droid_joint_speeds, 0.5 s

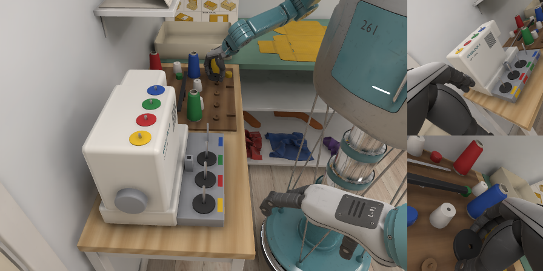R joints -28 43 8 118 4 -85 91, 268 -504 67, 0 -1 -100, 27 -96 1, 49, tips 14 14 124, 21 78 125, 4 78 126. L joints 46 51 -36 90 98 -67 -37, 496 237 254, -4 -27 -96, -52 83 -21, 96, tips 15 12 123, 21 -106 124, 4 -106 125. Torso joints 407. Base. Camera 722 368 624, -31 -68 -66, -91 42 0

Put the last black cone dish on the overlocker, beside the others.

[0.32, 0.17, -0.29, 0.28, 0.11, -0.08, -0.36, 0.65, 0.002, 0.002, -0.002, 0.000, 0.000, 0.000, 0.000, 0.000, 0.000, 0.00, 0.00, 0.00, 0.00, 0.00, 0.00, 0.00, 0.00, 0.000, 0.000, 0.000, 0.000, 0.000, 0.000, 0.000, 0.000, 0.000, 0.001, 0.000, 0.000, 0.000]
